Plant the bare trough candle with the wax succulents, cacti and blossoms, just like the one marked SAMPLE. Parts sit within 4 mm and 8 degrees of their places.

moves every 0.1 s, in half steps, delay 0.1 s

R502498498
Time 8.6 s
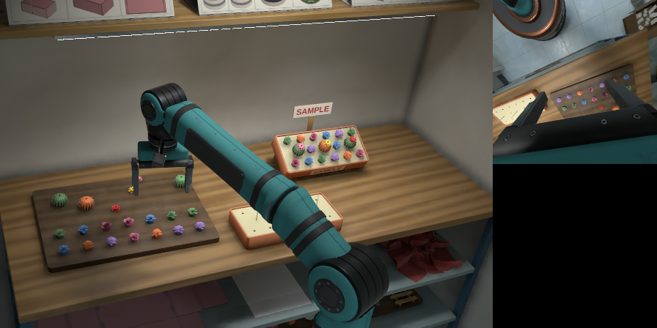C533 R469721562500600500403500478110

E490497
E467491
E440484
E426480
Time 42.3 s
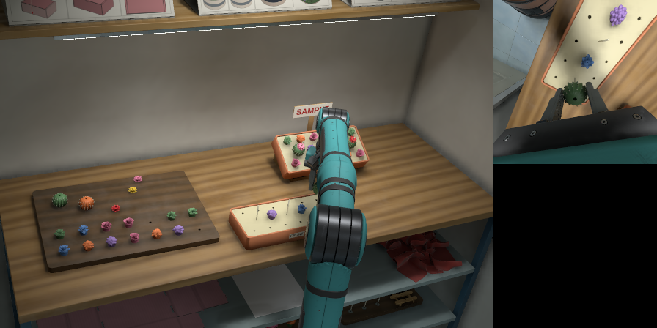C533 R579767643500600499407500537041

R499510498
hold
hold
hold
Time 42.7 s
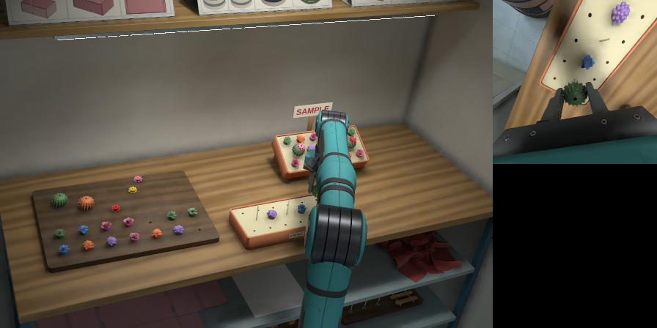C533 R579769643500600499407500537041

R499510498
R499524498
R499536498
R499540496
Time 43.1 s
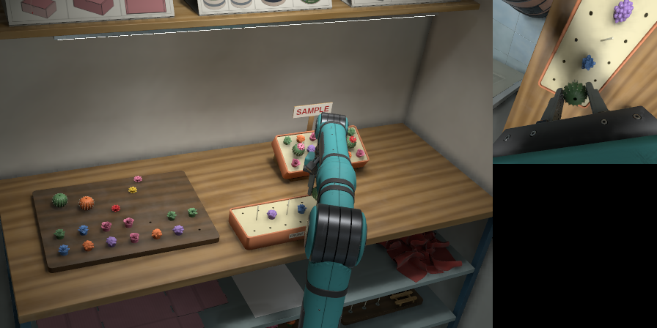C533 R579772643500600499407500537041

R499538496
R499538496
R497530499
R497522499
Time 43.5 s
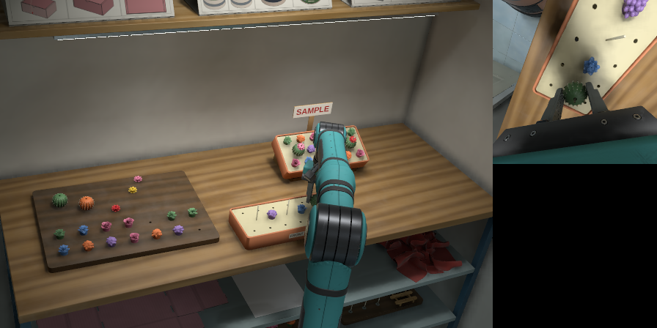C533 R579779643500600499407500537041

R499512498
hold
hold
hold
hold
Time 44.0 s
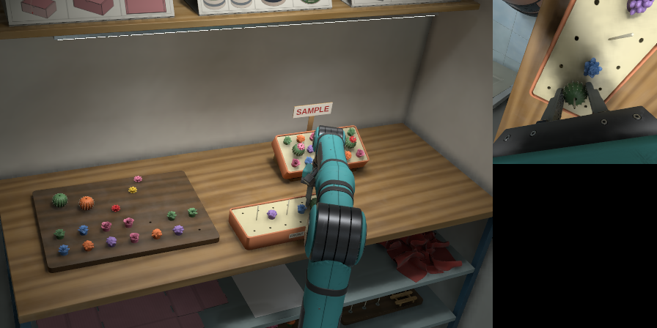C533 R579781643500600499407500537041

R499498498502500499508
hold
hold
hold
hold
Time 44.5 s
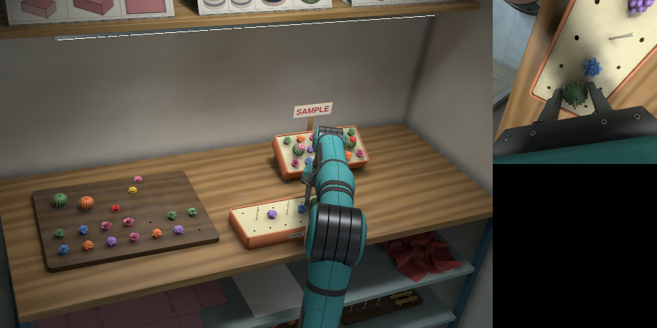C533 R579782643500600500407500537049

hold
R499476498
R497452499
R495418498
R488396496500500500506
R457394494
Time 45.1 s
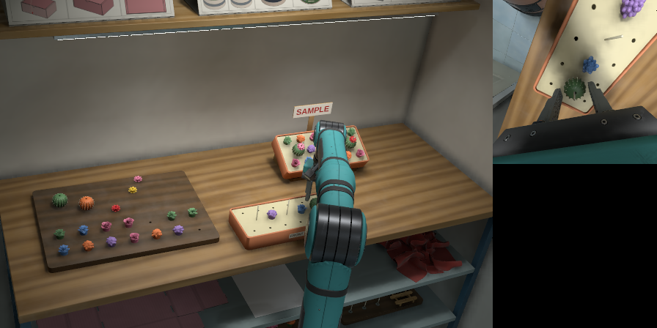C533 R579775643500600500407500537049

R423412492
R389446491
R373476489
R364496490
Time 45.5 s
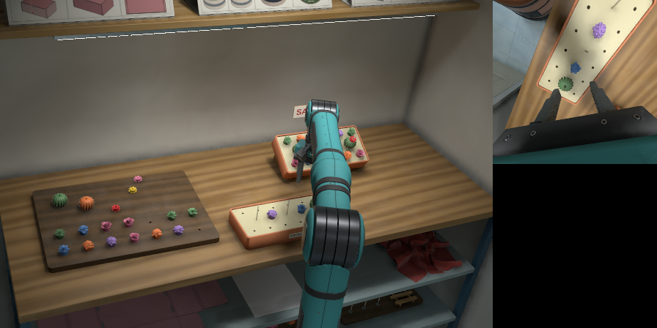C533 R568760642500600500407500537055

R364506488
R362508489
R364510488
R364510488
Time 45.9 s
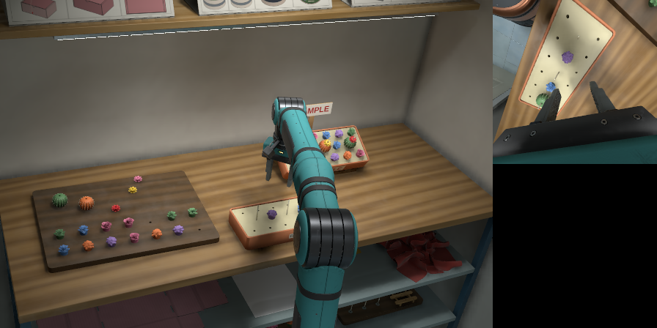C533 R545760641501600500407500537055

R364512488
R362512489
R362510489
R364510490
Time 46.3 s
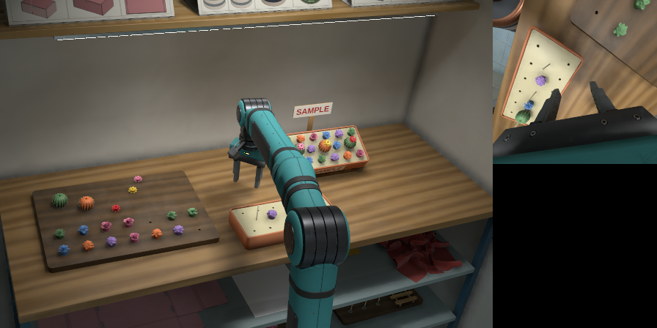C533 R521762639501600500407501537055

R364510490
R364510490
R364510490
R366510487
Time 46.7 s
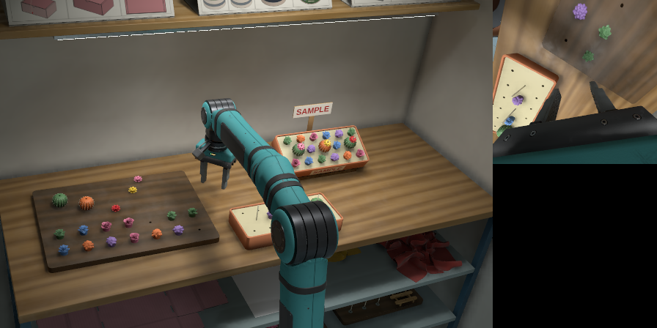C533 R497765638501600500407501537055

R366512487
R366510489
R366510489
R366510489
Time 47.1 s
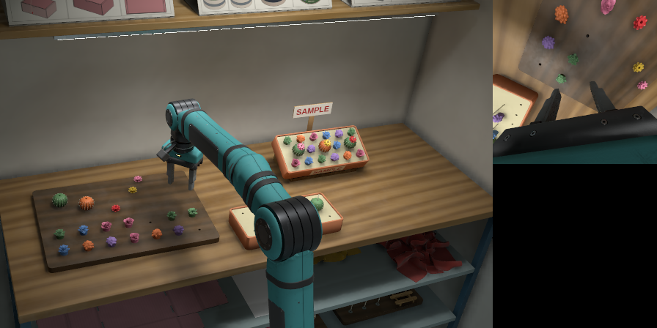C533 R473767636501600500407501537055

R366510489
R366508489
R366510489
R366510489
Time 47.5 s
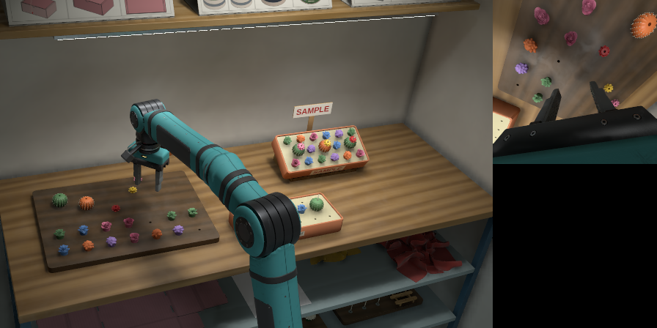C533 R449769634501600500407500537055

R366510489
R366510489
R371512489
R384518490
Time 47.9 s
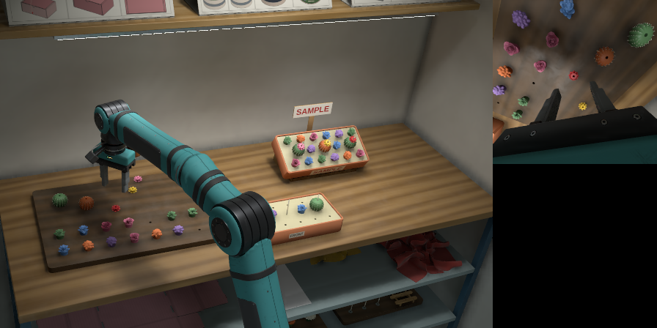C533 R426771633501600500407500537055

R406526490
R441532493
R473534496
R496522500
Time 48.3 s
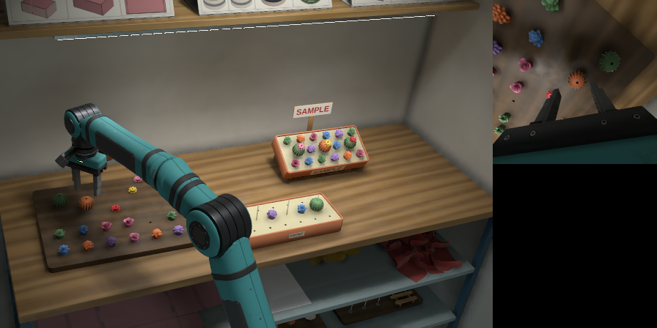C533 R408776631501600500407501537055

R502512499
hold
hold
hold
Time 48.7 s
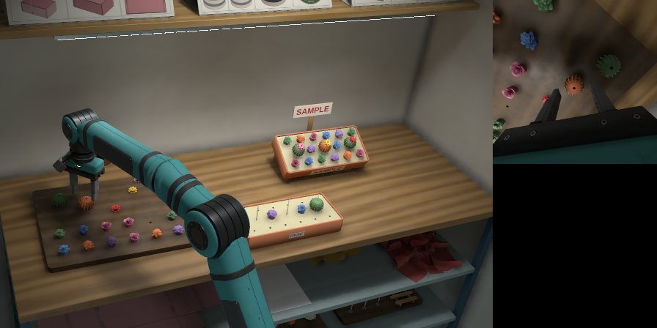C533 R407779631500600500407500537055

hold
hold
R504496499
R506496500
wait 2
R504496499
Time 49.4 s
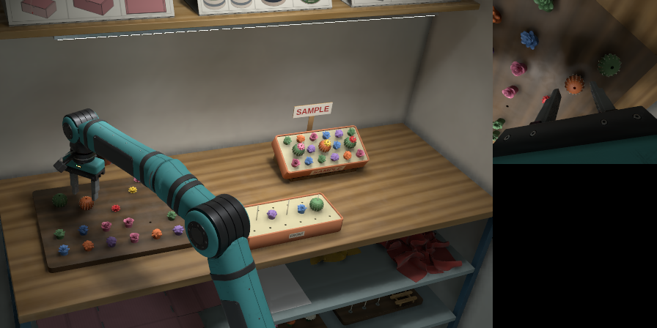C533 R407779631500600500407500537055

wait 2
R504510499
R504524499
R504536499
R502538499500500500497
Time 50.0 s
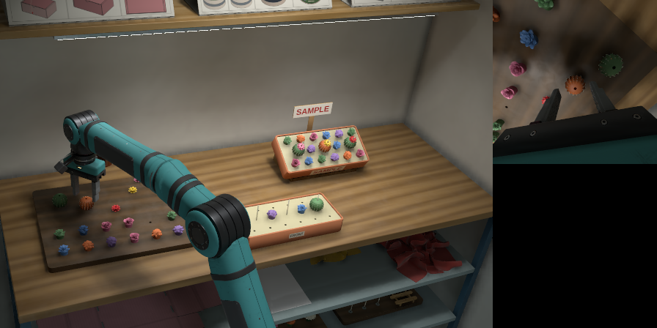C533 R408781631500600500407500537055

R502534499
R502526499500500500497
hold
R503504497500500500497
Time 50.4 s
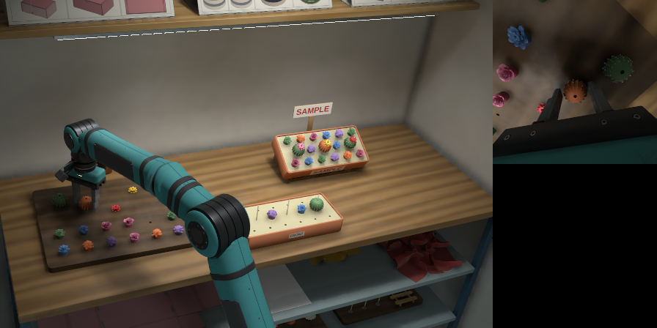C533 R407787631500600500407500537049

hold
R502498499501500502497
hold
R502496499500500500497
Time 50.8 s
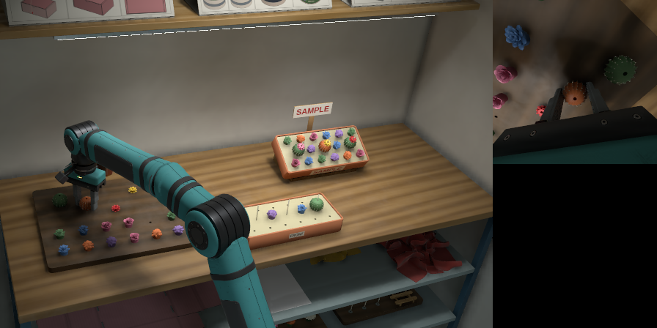C533 R408788631500600500407500537043

hold
R501496497500500500497
hold
hold
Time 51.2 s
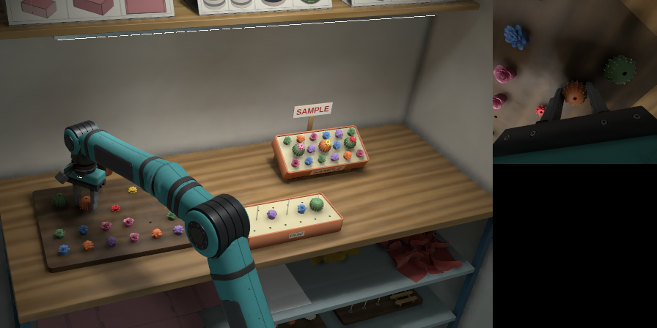C533 R407788631500600500407500537042

R506478500
R517458500
R551450499
R588454499
R620462499
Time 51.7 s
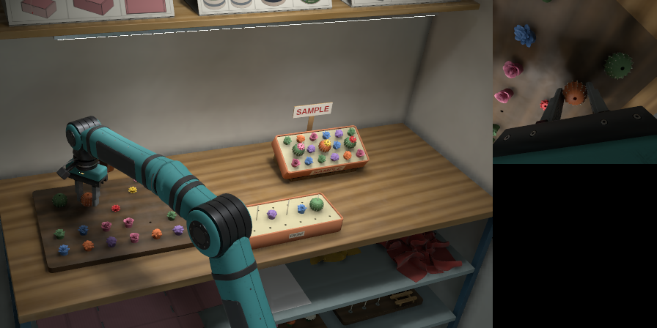C533 R410784631500600500407500537042

R631468499
R636472500
R636474499
R636474501
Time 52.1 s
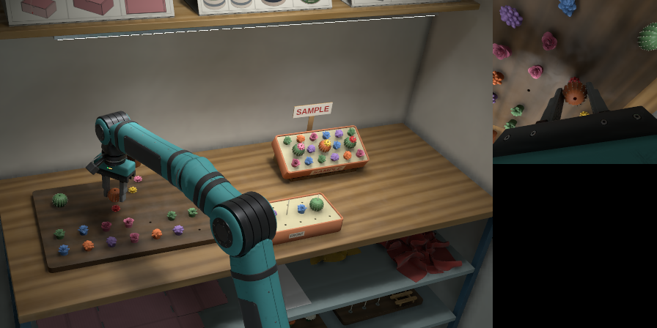C533 R431778632499600500407500537042

R638474501
R636474501
R636474500
R636474499
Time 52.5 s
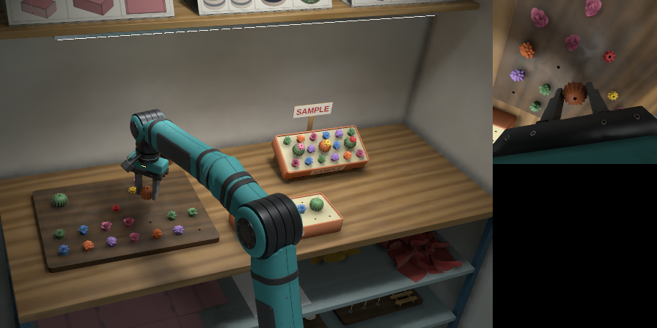C533 R455774632499600500407499537042

R637474499
R638472501
R638474501
R636474500
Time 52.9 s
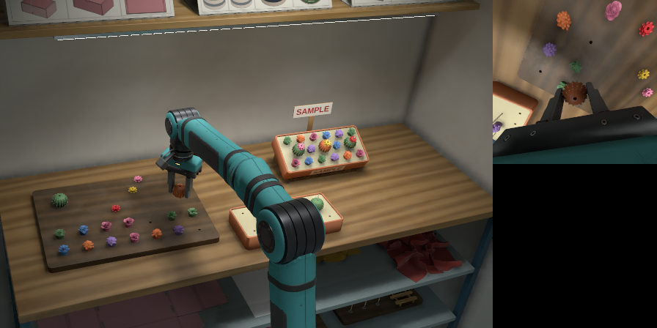C533 R478770632499600500407499537042

R636474500
R636474500
R636474501
R636474501
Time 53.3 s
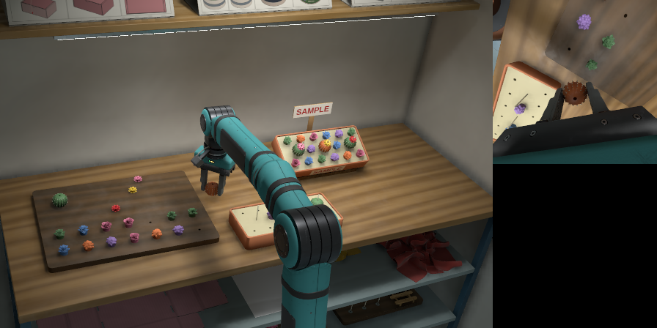C533 R502766632499600500407499537042

R636476501
R636478500
R636478499
R636480500
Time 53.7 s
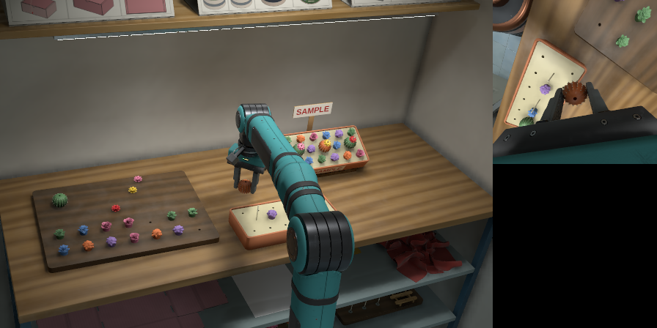C533 R525763633499600500407499537042

R634482500
R620494499
R599506499
R562522499
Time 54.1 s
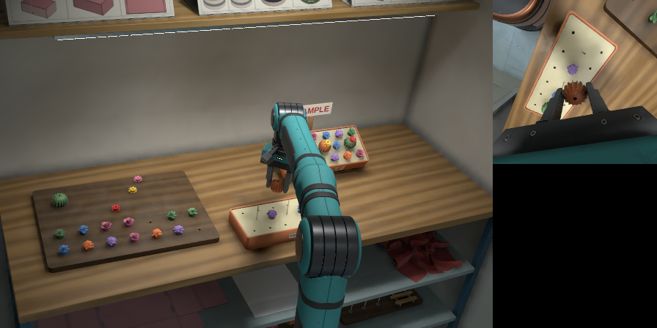C533 R548760633499600500407499537042

R530530499
R506524500
hold
hold
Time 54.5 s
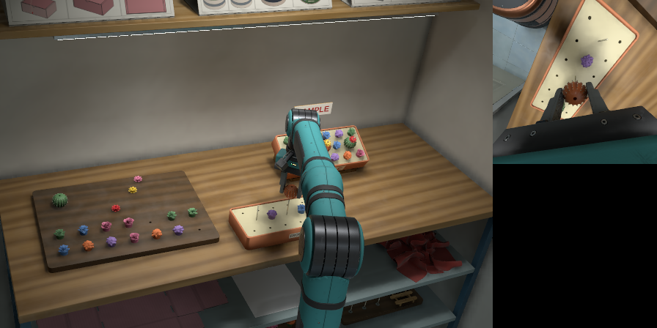C533 R556765633499600500407500537042

R499498498
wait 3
R499498496
R497498497
hold
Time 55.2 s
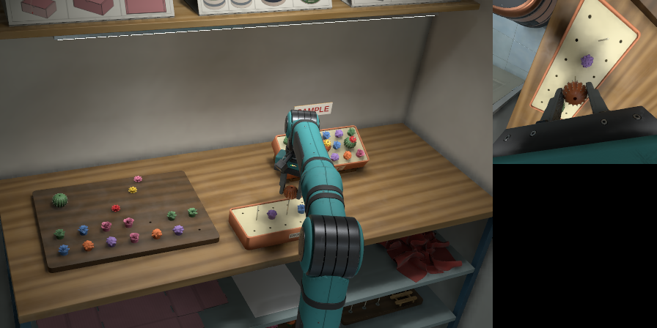C533 R556765633500600500407500537042

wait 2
R499498498
R499502498
R499508498
R499512498
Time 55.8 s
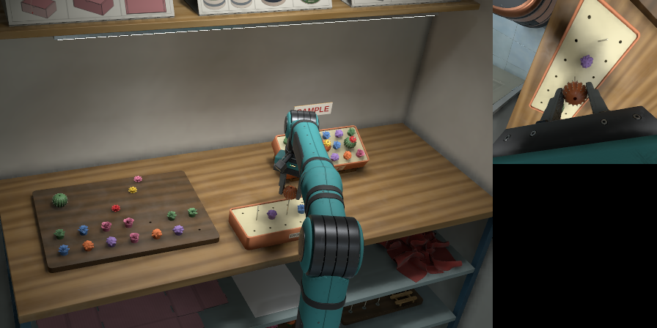C533 R556766633500600500407500537042

R499512498
R499510498
R499510498
R499508498
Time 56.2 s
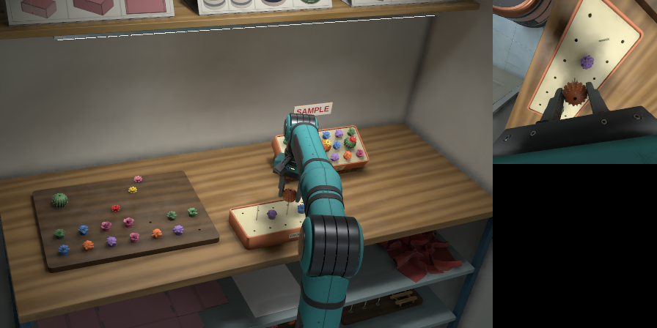C533 R556768633500600500407500537042

hold
hold
hold
R499510498
R499524498
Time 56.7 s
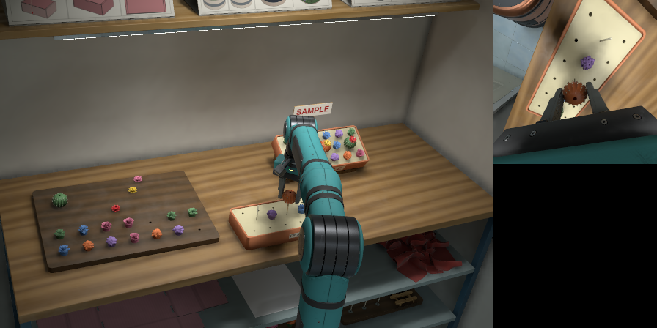C533 R556769633500600500407500537042

R499536498
R499540496
R499538496
R499536498
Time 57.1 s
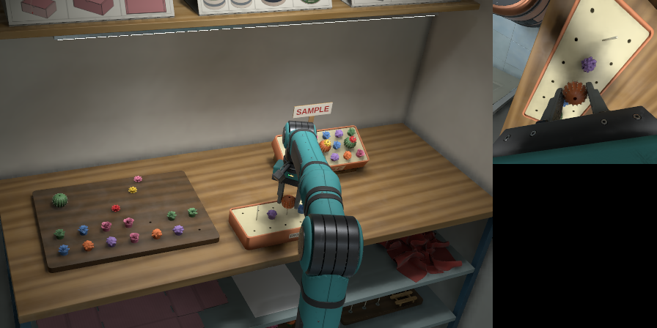C533 R556775633500600500407500537042

R499530498
R499524498
hold
hold
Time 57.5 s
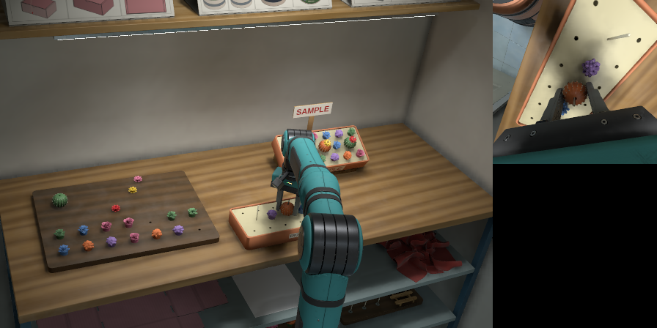C533 R556781633500600500407500537042

hold
R499498498500500500508
hold
hold
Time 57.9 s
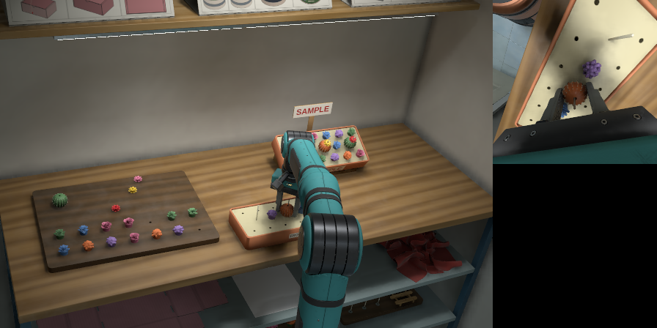C533 R556782633500600500407500537044

hold
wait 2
R501478497
R499454498
R499418498
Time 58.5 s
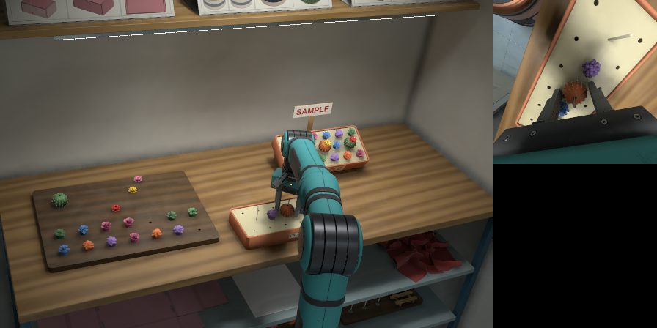C533 R556780633500600500407500537050

R491396499500500500505
R464394497
R430408498
R397440496
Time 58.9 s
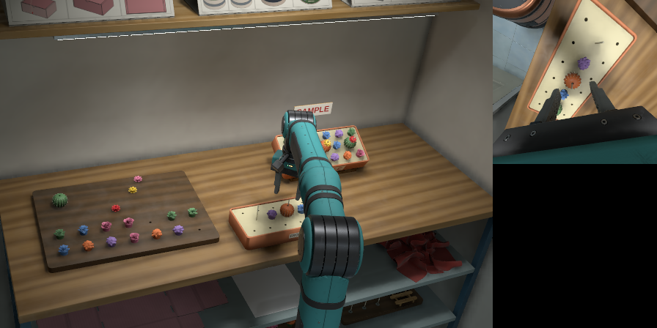C533 R553764633500600500407500537055

R378470497
R367494497
R366506498
R365510496
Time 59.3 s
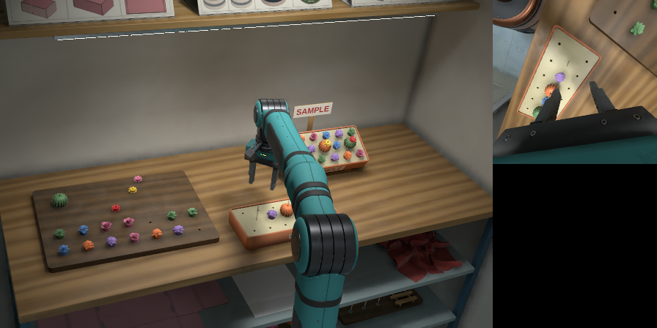C533 R532759633500600500407500537055

R365510496
R366512498
R366512498
R366512498
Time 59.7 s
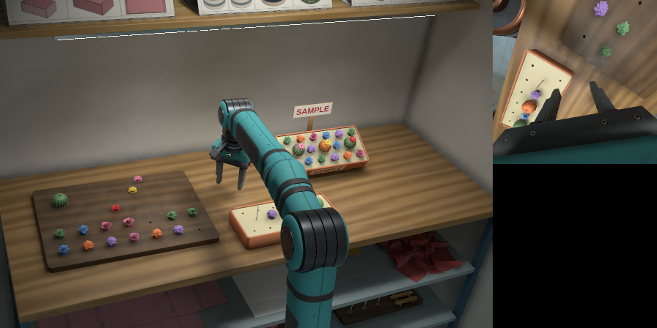C533 R508761633500600500407500537055

R366512498
R366510498
R367512497
R367510497
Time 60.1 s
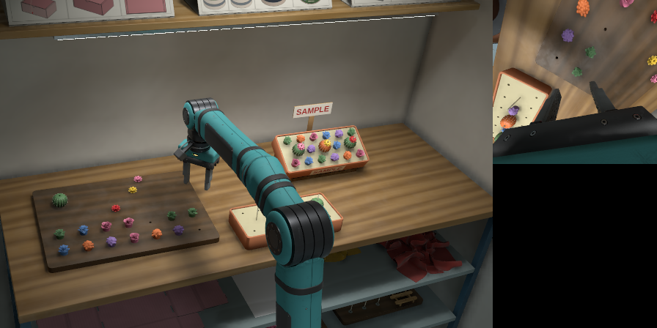C533 R485763633500600500407500537055

R367512497
R367510497
R367512497
R367510497
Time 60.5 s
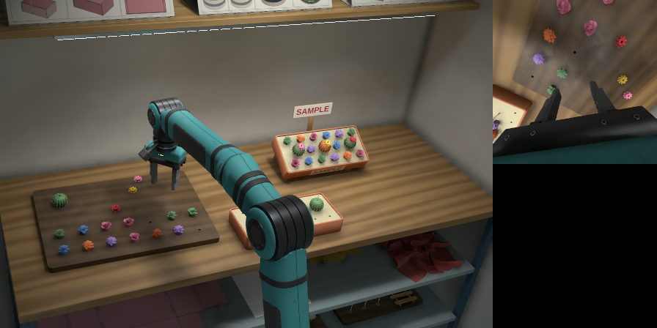C533 R461765633500600500407500537055

R367510497
R367510497
R368510499
R368510499
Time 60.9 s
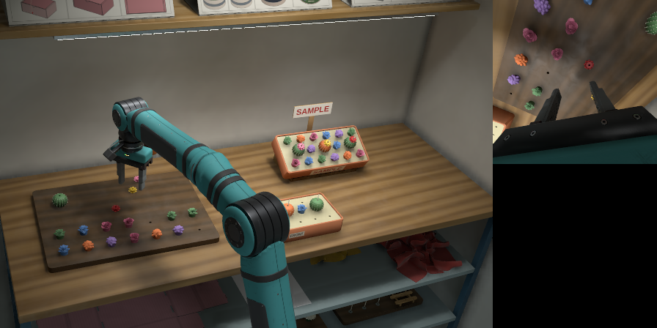C533 R438768632500600500407500537055

R368510499
R369510496
R369510496
R369512496
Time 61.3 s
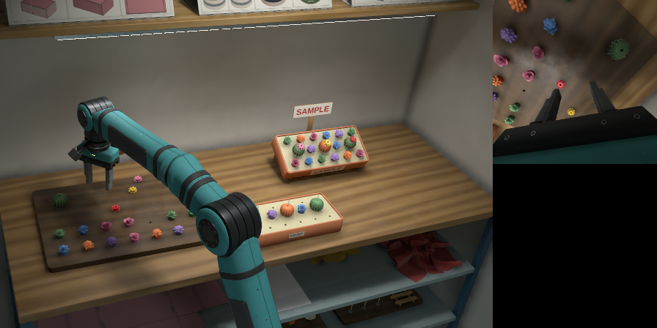C533 R414770632500600500407500537055

R372514498
R387520498
R409526498
R444532499
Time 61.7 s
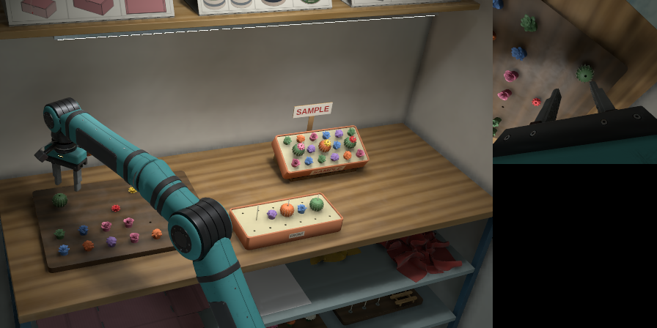C533 R393773632500600500407500537055

R473534498
R495524498
hold
hold
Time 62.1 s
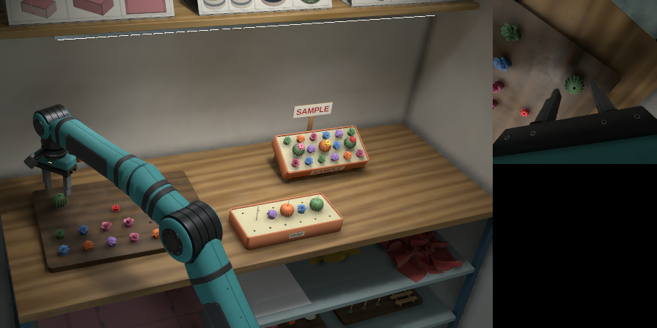C533 R387779632500600500407500537055

hold
hold
hold
R504496499
R506496500
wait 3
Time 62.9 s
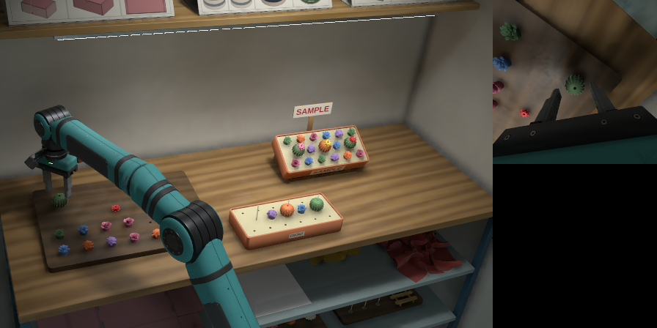C533 R388779632500600500407500537055

hold
R504508499
R504522500
R503536501
R503540501500500500497
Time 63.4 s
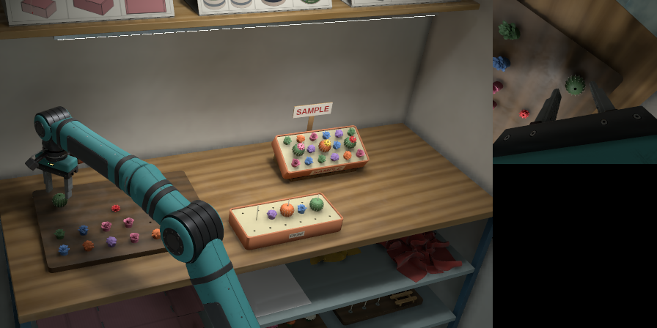C533 R388781632500600500407500537055

R502536499
R504526499500500500497
hold
R501502497500500500497
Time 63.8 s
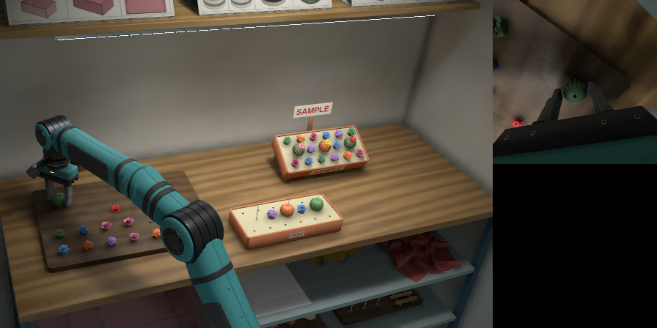C533 R388788633500600500407500537050

R501498497
R501498497500500500497
hold
R502496499501500502497
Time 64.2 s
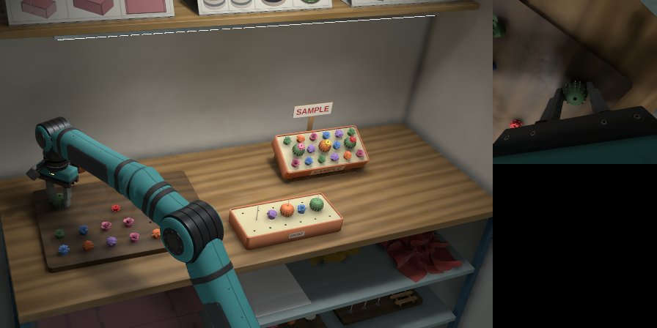C533 R388788632500600499407500537044

hold
R504496499500500500497
hold
hold
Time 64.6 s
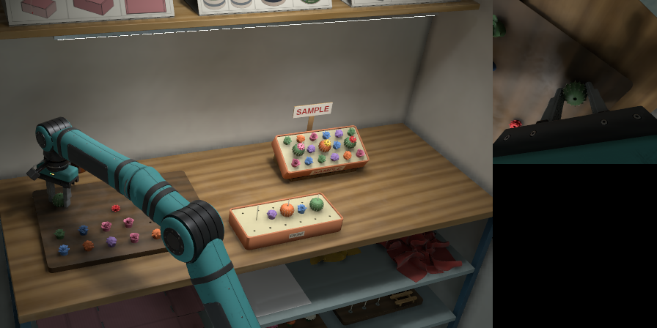C533 R388788632500600500407500537041

R502496499
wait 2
R506478498
R514460497
R548452496
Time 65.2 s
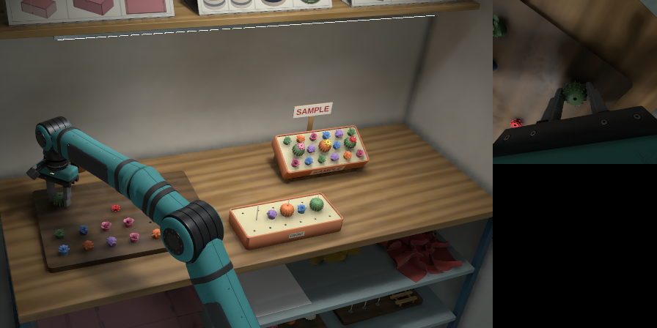C533 R388787632500600499407500537041

R586456494
R617464492
R629470489
R634474490
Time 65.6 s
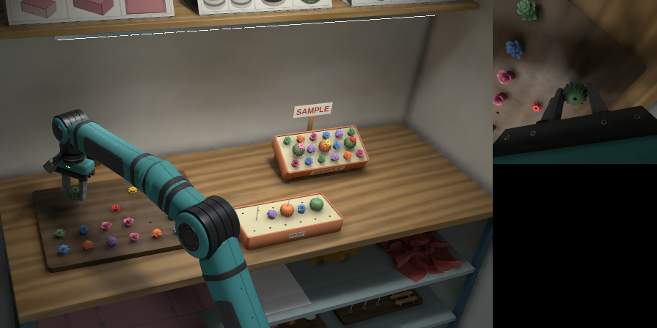C533 R403780632500600499407500537041

R634474489
R636474491502500499500
R634474490
R634474490
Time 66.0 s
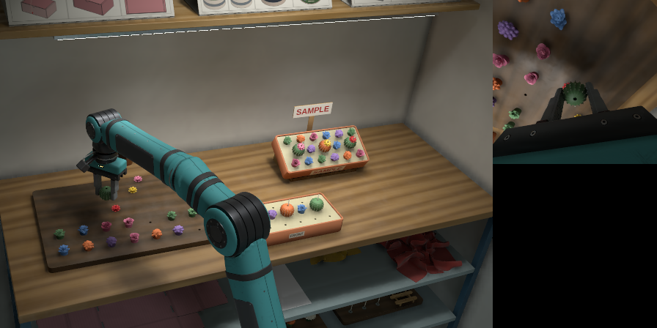C533 R426777630500600500407500537041

R634474490
R634474490
R634476491
R634476490
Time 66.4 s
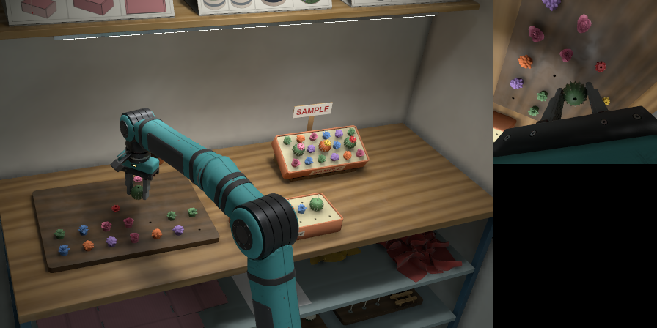C533 R449773629500600500407500537041

R634476490
R634474489
R636474491
R634474491
